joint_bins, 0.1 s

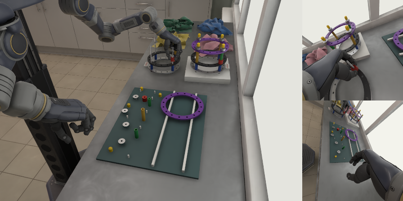R joints 88 65 -55 100 98 -102 -46, 367 -374 218, 0 0 -100, 57 82 0, 33, tips 14 23 125, 24 71 125, 6 71 126, -10 40 66, -21 39 59. L joints 78 46 -72 103 43 -72 27, 502 325 91, 6 -23 -97, -97 -23 -1, 13, tips 14 -31 125, 24 -59 126, 6 -59 125, -10 -43 56, -22 -42 51. Torso joints 664. Base. Camera 675 -721 641, -22 76 -62, 97 24 -4

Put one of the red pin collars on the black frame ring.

128 128 128 128 128 128 128 86 128 128 128 128 128 128 128 128 128 128 128 128 128 128 128 129 125 126 126 126 130 126 2 128 128 128 128 128 128 128 128 128 128 128 128 128 128 128 128 128 128 128
